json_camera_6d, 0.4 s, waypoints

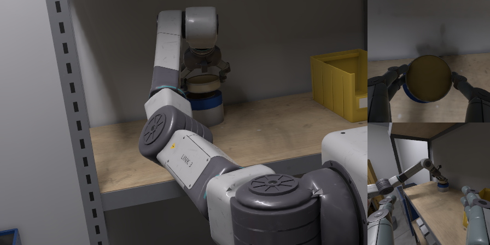R 427 -170 1117, -91 4 41, 38 -31 87, 126, tips 0 -75 146, 12 74 147, -12 74 147. L 50 -110 1460, 4 47 88, 99 -12 2, 81, tips 0 50 146, 12 -47 147, -12 -48 147. Camera 473, -11 -94 -31
{"right": {"position": [0.427, -0.170, 1.117], "rotation": [-0.163, -0.950, -0.265, 0.381, -0.309, 0.872], "gripper": 0.126, "thumb": [0.000, -0.075, 0.146], "index": [0.012, 0.074, 0.147], "middle": [-0.012, 0.074, 0.147]}, "left": {"position": [0.050, -0.110, 1.460], "rotation": [-0.117, -0.876, 0.468, 0.992, -0.122, 0.021], "gripper": 0.081, "thumb": [0.000, 0.050, 0.146], "index": [0.012, -0.047, 0.147], "middle": [-0.012, -0.048, 0.147]}}

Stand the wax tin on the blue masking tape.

{"right": {"position": [0.428, -0.170, 1.117], "rotation": [-0.164, -0.950, -0.266, 0.380, -0.310, 0.871], "gripper": 0.126, "thumb": [0.000, -0.075, 0.146], "index": [0.012, 0.074, 0.147], "middle": [-0.012, 0.074, 0.147]}, "left": {"position": [0.048, -0.107, 1.462], "rotation": [-0.120, -0.879, 0.462, 0.992, -0.125, 0.021], "gripper": 0.066, "thumb": [0.000, 0.032, 0.145], "index": [0.012, -0.032, 0.146], "middle": [-0.012, -0.033, 0.146]}}
